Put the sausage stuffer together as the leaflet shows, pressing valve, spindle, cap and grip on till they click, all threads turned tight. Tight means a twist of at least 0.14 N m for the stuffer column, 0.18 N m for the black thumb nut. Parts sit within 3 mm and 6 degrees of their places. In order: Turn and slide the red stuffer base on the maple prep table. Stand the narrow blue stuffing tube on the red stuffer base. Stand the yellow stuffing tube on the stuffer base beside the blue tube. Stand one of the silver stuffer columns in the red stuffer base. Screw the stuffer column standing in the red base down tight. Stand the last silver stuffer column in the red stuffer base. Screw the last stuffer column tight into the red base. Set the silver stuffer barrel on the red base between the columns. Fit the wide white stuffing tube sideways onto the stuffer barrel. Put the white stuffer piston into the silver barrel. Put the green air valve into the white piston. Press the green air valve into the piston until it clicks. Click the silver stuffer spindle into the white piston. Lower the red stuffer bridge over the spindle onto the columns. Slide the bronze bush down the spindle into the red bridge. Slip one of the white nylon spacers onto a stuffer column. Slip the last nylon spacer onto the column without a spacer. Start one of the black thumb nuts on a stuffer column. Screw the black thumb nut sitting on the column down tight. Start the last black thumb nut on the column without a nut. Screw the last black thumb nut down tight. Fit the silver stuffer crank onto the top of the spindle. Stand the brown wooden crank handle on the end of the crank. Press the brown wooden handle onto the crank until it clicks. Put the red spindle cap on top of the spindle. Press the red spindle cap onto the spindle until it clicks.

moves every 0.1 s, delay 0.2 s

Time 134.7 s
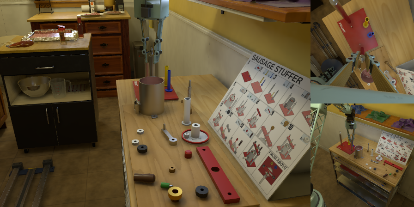C525 R496584543500600500582500443024e406435502

R500499500500517500509
R500499500500506500500
hold
hold
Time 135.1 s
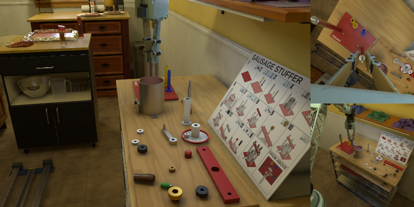C525 R496583543500600500563500422033e405435502

hold
R500501500500488500500
R500501500500475500500
R500500500500466500500
R500499500500461500500
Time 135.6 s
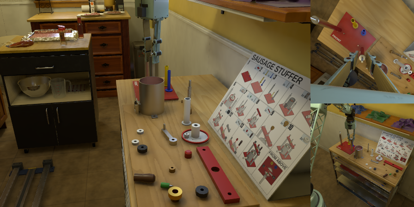C525 R496584543500600500572500430033e406435502

R500500500500459500500
R500500500500459500500
R500500500500459500500
R500500500500459500500
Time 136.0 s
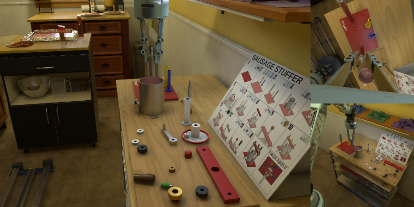C525 R496584543500600500598500481033e406435502

R500500500500459500500
R500500500500459500500
R500500499500459500500
R500500500500460500500
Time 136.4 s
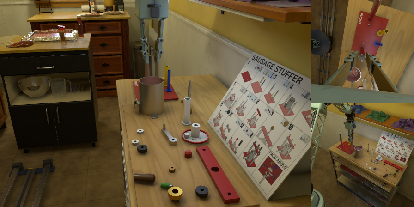C525 R496583543500600500588500548033e406435502

R500500500500460500500
R500500500500459500500
R500500500500459500500
R500500500500459500500
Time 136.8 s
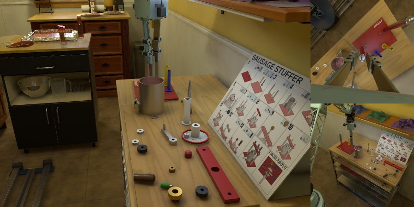C525 R496583543500600500545500589033e406435502

R500500500500459500500
R500500500500459500500
R500500500500459500500
R500500500500459500500
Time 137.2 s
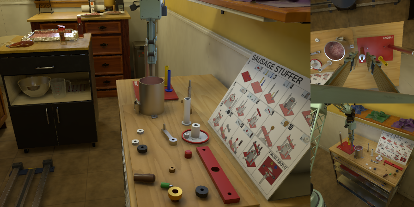C525 R496583543500600500493500600033e406435502

R500500500500459500500
R500500500500459500500
R500500500500459500500
R500500500500459500500
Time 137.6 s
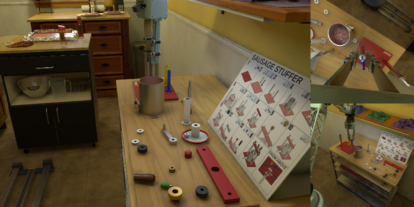C525 R496583543500600500437500578033e406435502

R500500500500459500500
R500500500500459500500
R500500500500459500500
R500500500500459500500
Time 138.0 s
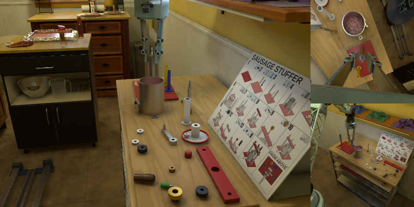C525 R496583543500600500404500527033e406435502

R500500500500460500500
R500500500500460500500
R500500500500464500500
R500500500500471500500
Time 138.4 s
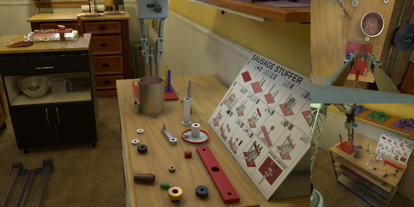C525 R496583543500600500405500468033e406435503

R500500500500483500500
hold
hold
R500500500500501500467
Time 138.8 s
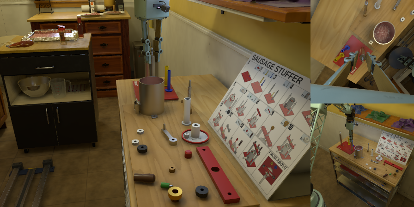C525 R496583543500600500423500436033e406435503

hold
hold
hold
hold
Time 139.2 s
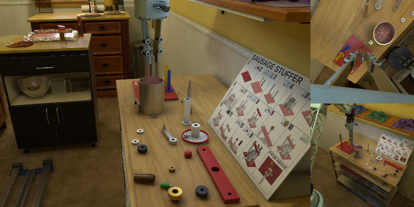C525 R496583543499600500422499437024e406435503

hold
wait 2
R501500500500511499500
R501500500500524499500
R501500501500533499500
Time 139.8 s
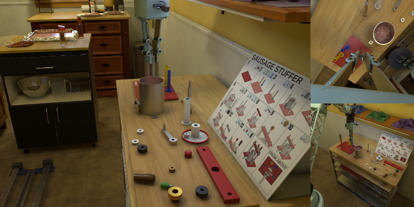C525 R496583543500600500416499446024e406435503

R501500501500537499500
R501500501501539499500
R501500500501540499500
R501500500500540499500
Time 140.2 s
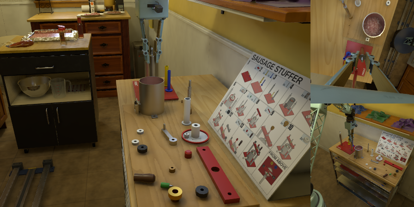C525 R496584543499600500400499498024e406435503

R501500501500540499500
R501500501500540499500
R501500501500540499500
R501500500500540499500
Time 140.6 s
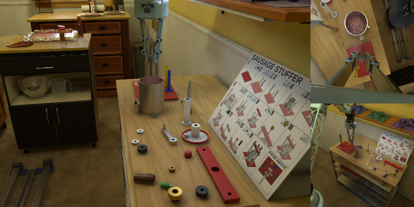C525 R496584543499600500416500554024e406435502

R501500500500541499500
R501500500500541499500
R501500501500540500500
R501500501500540500500
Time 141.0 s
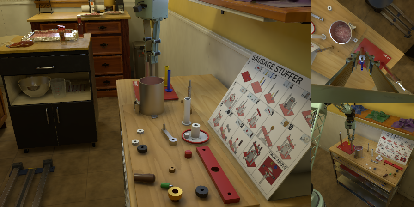C525 R495584543500600500454500589024e406435502

R501500500500540500500
R501500500500540499500
R501500500500541499500
R500500500500542500500
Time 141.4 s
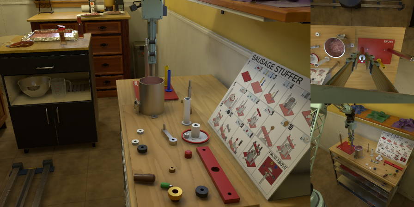C525 R496584543500600500517500599025e406435502

R500500501500541500500
R501500501500541500500
R500500501500541500500
R500500501500540500500
